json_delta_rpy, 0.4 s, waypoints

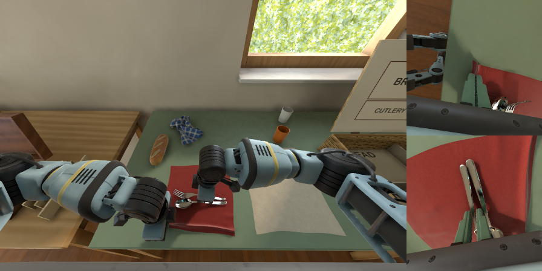R 388 1 25, 0 11 -99, -100 7 1, 10. L 298 122 18, -1 0 -100, 100 1 -1, 2. Base. Head 0 45. Camera 189 0 530, 71 0 -70, 0 -100 0

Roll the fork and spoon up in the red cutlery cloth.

{"right": {"position": {"x": 0.1, "y": -0.1, "z": 0.0}, "rotation": {"roll": 0.0, "pitch": -0.1, "yaw": 0.0}, "grip": 0.00}, "left": {"grip": 0.00}, "head": {"pan": 0.0, "tilt": 0.1}}
